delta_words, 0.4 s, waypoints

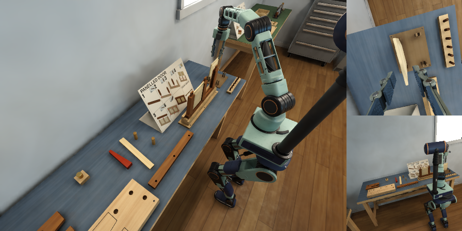R 326 616 1162, -1 100 0, 83 1 -55, 43. Base. Camera 835, 1 74 67, 100 -1 0

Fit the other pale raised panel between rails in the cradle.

R right 6 down 16 away 17 tipaway 1 B500500500
